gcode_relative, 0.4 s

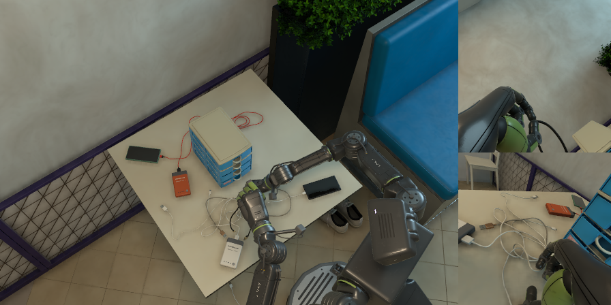R 544 8 20, -12 29 -95, 92 39 1, 18, tips 17 24 106, 17 70 107, 7 44 74, -10 40 65, -21 39 59. L 459 144 482, 67 -40 -62, -54 32 -78, 0, tips 18 -45 106, 18 -59 108, 7 -45 63, -10 -43 56, -22 -42 51. Base. Camera 83 658 1812, 33 -38 -86, -78 -63 -2

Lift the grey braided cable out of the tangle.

T1 G91 G1 X-13.2 Y-6.6 Z38.5
T2 G91 G1 X3.5 Y-7.0 Z-19.5 A0.4 B0.6 C-0.5 S0.0
